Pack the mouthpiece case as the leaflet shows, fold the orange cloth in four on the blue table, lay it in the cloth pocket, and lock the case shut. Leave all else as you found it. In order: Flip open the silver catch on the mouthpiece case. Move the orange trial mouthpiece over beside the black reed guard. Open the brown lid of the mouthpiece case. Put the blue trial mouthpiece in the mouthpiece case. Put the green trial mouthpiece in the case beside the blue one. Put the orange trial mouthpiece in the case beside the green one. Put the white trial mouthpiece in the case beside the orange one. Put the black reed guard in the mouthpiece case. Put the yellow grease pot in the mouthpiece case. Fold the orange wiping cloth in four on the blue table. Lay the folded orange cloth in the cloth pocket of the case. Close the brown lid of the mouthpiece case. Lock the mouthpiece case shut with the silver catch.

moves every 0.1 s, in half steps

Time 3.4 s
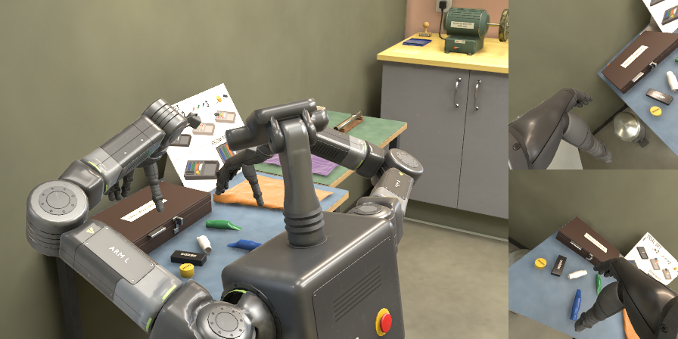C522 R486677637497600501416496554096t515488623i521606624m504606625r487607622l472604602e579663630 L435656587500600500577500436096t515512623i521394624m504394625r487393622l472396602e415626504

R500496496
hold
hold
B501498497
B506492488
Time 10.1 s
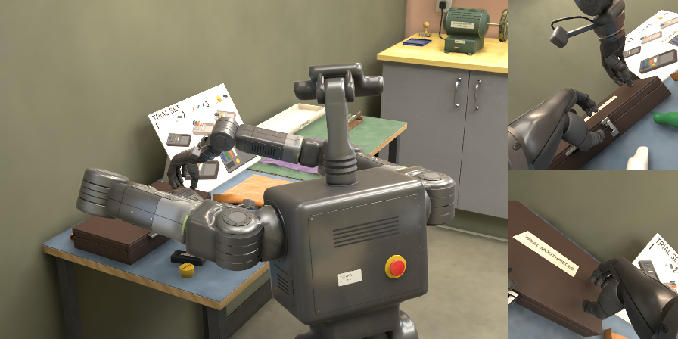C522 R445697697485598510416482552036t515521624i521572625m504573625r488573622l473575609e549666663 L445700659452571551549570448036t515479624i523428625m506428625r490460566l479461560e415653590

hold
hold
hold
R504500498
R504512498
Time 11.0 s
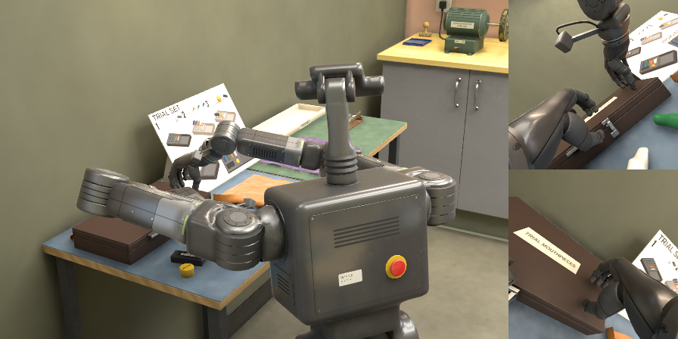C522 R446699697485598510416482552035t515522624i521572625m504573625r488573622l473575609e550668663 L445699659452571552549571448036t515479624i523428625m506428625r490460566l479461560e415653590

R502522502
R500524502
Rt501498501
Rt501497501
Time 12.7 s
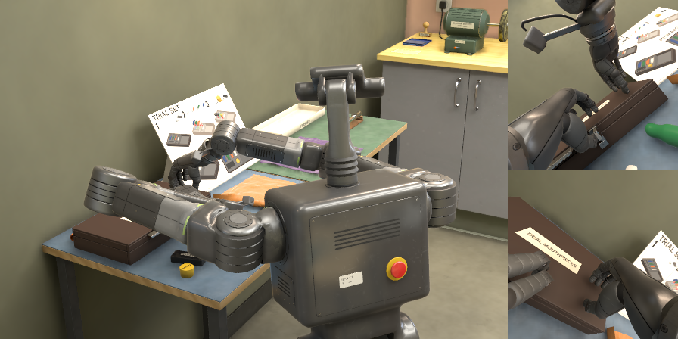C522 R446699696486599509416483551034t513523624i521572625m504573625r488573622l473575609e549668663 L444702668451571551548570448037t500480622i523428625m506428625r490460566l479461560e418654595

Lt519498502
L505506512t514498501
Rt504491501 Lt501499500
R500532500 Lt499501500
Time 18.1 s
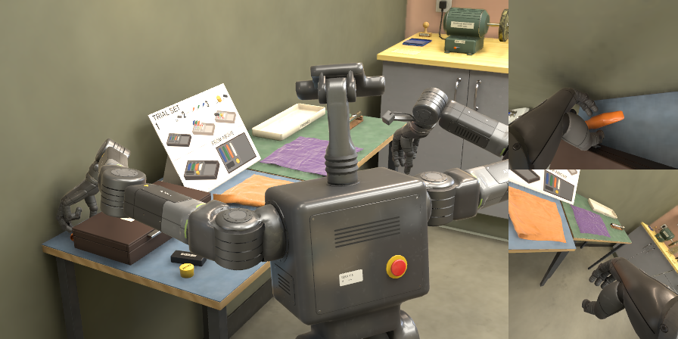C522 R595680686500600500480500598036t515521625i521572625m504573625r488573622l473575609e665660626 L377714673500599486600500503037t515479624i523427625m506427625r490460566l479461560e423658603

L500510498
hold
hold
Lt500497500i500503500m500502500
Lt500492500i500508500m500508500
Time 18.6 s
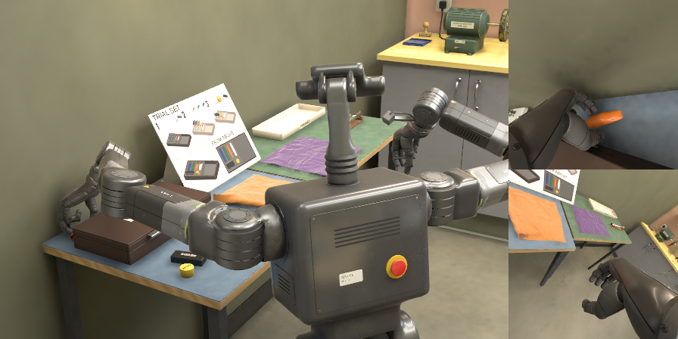C522 R595680686500600500480500598036t515521625i521572625m504573625r488573622l473575609e665660626 L377715673500599486600500503035t515478624i523429625m506428625r490460566l479461560e423659603

Lt500488500i500512500m500511500
Lt500496500i500502500m500501500
Lt502484495i499506497m500506497r500500498l500500498
Lt503470487i498512495m499513493r500500497l500500497
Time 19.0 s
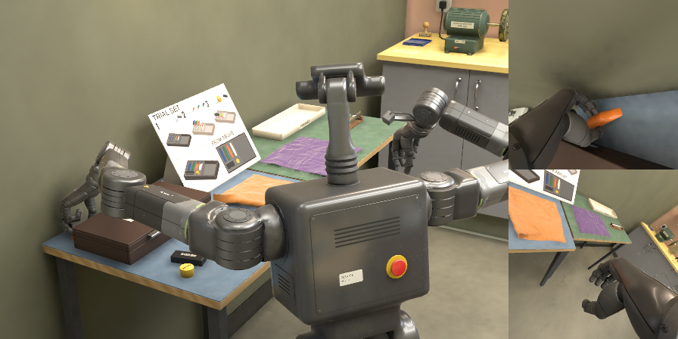C522 R595680686500600500480500598036t515521625i521572625m504573625r488573622l473575609e665660626 L377715673500599486600500503021t516470624i523435625m506432625r490460565l479461559e423659603

Lt504463482i498518493m499520491l501500497
Lt503466484r500500497l501499497
Lt503466484i498520493m500520491r500500497
Ll500500498
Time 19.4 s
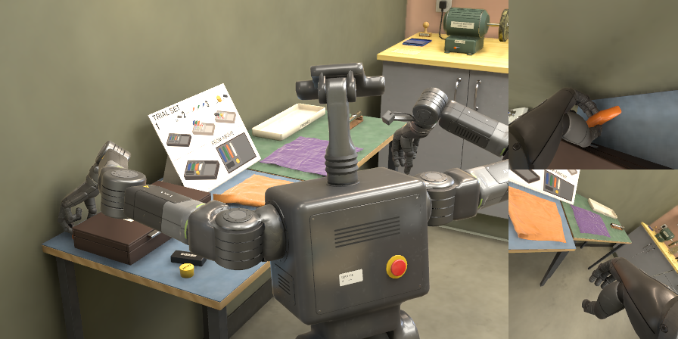C522 R595680686500600500480500598036t515521625i521572625m504573625r488573622l473575609e665660626 L377715673500599486600500503019t516468623i523435625m506433624r490460561l479460555e423659603

Lr500500497l500500498
hold
L500490498t503465483r500499497l500499498
L500476498
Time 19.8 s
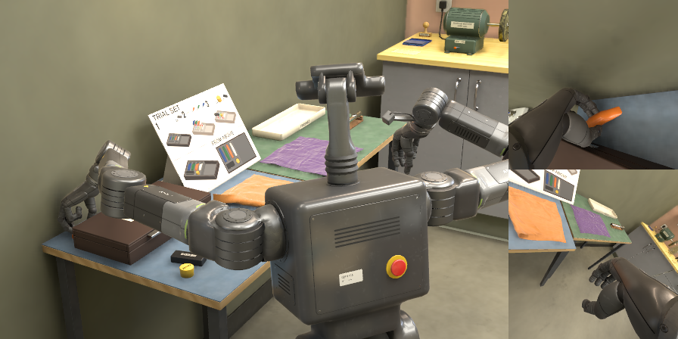C522 R595680686500600500480500598036t515521625i521572625m504573625r488573622l473575609e665660626 L377714673500599486600500503019t516469624i524436625m507433624r490459559l478460553e423659603

L500458498
L500444498i497518493m498519492r500499498l500499498
L504426496
L511408491
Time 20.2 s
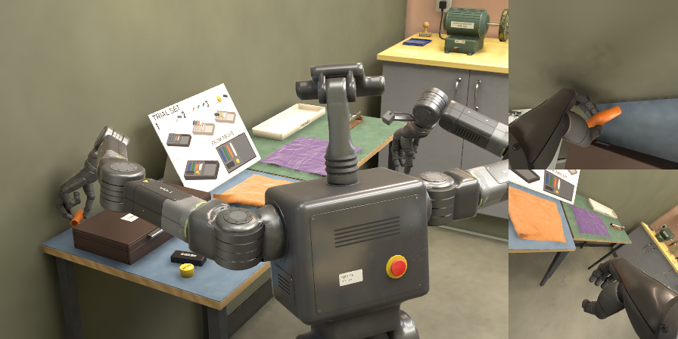C522 R595680686500600500480500598036t515521625i521572625m504573625r488573622l473575609e665660626 L378702672500599486600500503019t516469623i522436625m506434624r490458556l478459551e423655602

L534418479t503466484r500499499e486454473
L567452460e470464448
L592486446e463480439
L603498441500502500500e467490445
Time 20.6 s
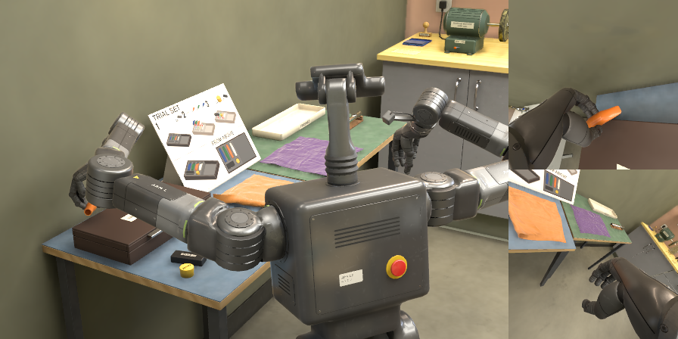C522 R595680686500600500480500598036t515521625i521572625m504573625r488573622l473575609e665660626 L391694665500599487600501502019t516469624i522436625m506434624r490458556l478459551e418648594

L606504443
L606504445500502498500e483492463
L606506443e491472471
L604506443498502498500t502466484r499499500e500452480
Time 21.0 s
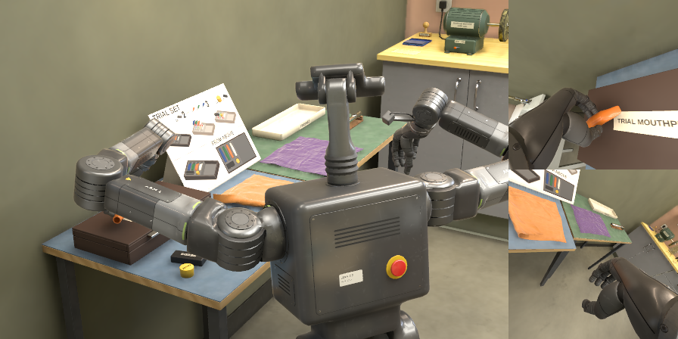C522 R595680686500600500480500598036t515521625i521572625m504573625r488573622l473575609e665660626 L412695654499599487600501501019t516469624i522436625m506434624r490458556l478459551e414645585

L604504443e511442485
L606504443498502498500e520436496
L605504441e522444502
L604504443e525446506
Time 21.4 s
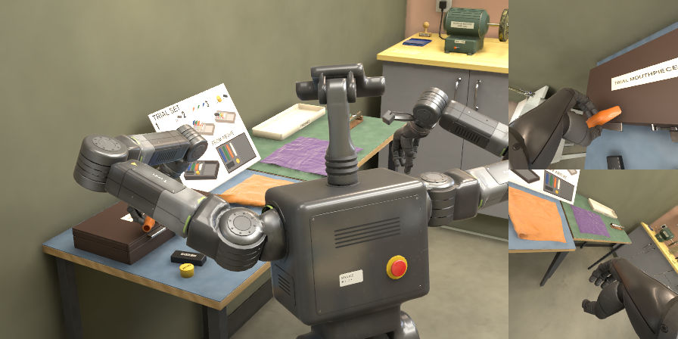C522 R595680686500600500480500598036t515521625i521572625m504573625r488573622l473575609e664660626 L432695643499599487600501499019t516469624i522436625m506434624r490457556l478459551e416634584

L604506443e527454514
L606504443500502498500e530462522
L606506443t501466484e541456529
L604504443e547456534
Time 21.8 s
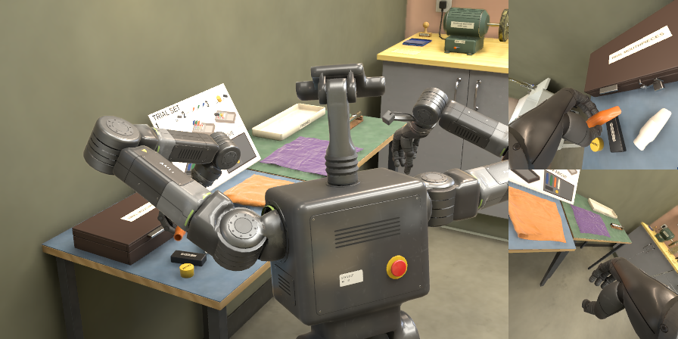C522 R595680686500600500480500598036t515521625i521572625m504573625r488573622l473575609e664660626 L452697633499599487600501498019t515469623i522436625m506434624r490457556l478459551e422625587

L604510443498500498500e558450539
L600520445498502498500e564458547
L586542453e561478557
L563566465e548510564
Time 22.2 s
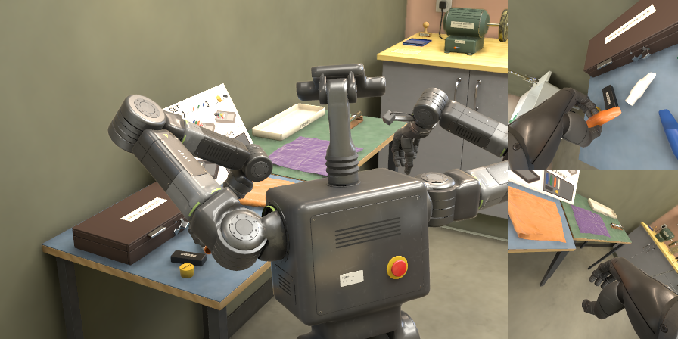C522 R595680686500600500480500598036t515521625i521572625m504573625r488573622l473575609e664660627 L470702623499599487600501497019t515469623i522436625m506434625r490457556l478459551e434617596

L542574476
L523558486
L511536493
L504524496
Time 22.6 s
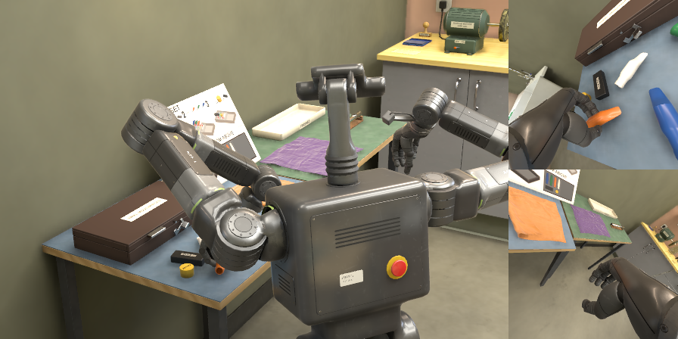C522 R595680686500600500480500598036t515521625i521572625m504573625r488573622l473575609e664660627 L475713621499599486600500497019t515469623i522436625m506433625r490457556l478459551e439622605

L500516498t500482494i500509497m500510496
Lt500501500i500501500m500501500
Li500499500m500499500
Lt500501500i499498500m500498500
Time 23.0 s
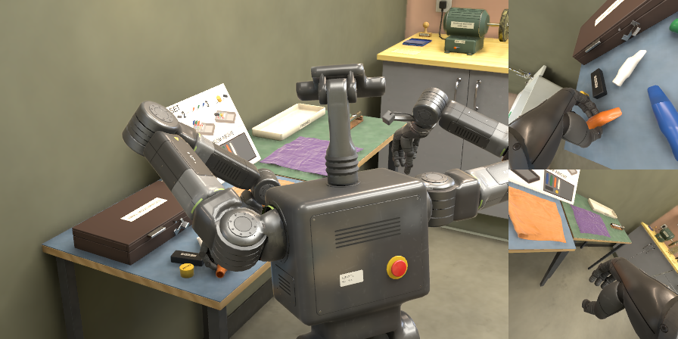C522 R595680686500600500480500598036t515521625i521572625m504573625r488573622l473575609e664660627 L475715621499599486600500497023t515472624i523435625m506432625r490457556l478459551e439624607

Lt500500499i500497500m500498500
Lt500501500i500497500m500498500
Lt500508500i500494500m500495500r500502503l500500502
Lt500507500i501495500r500503504l500501503
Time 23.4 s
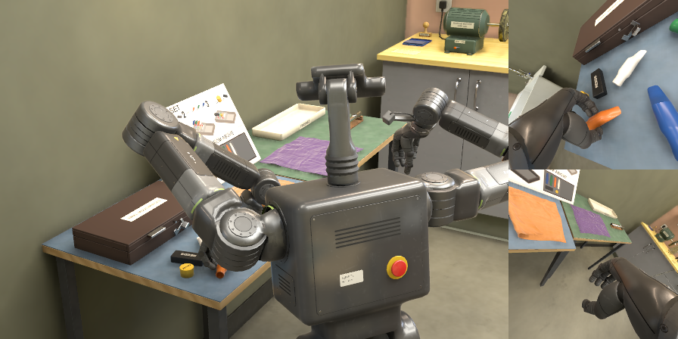C522 R595680686500600500480500598036t515521625i521572625m504573625r488573622l473575609e664660627 L475714621499599486600500497032t515475624i522430625m506428625r490458557l478459552e439624607

Lt500505500i501497500m501498500r500502507l501502506
hold
Lr500500504l500500503
Ll500500502
Lt501500501r500500502
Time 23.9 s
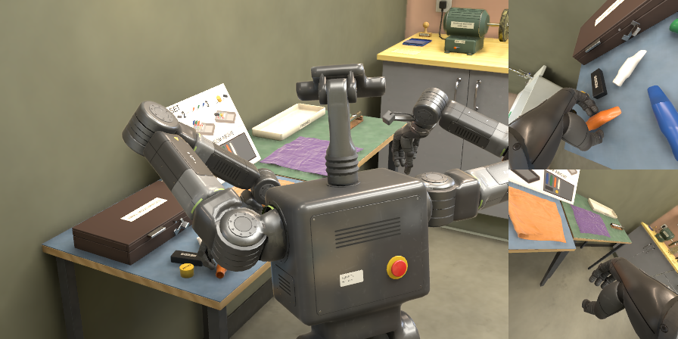C522 R595680686500600500480500598036t515521625i521572625m504573625r488573622l473575609e664660627 L475714621499599486600500497036t515479624i523428625m507427625r490460565l478461558e439624607

Li500500501l501501502
Lr500500502l501500501
Ll501500501
hold
hold
hold
L498500498
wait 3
L500482498
L500462498502502500500
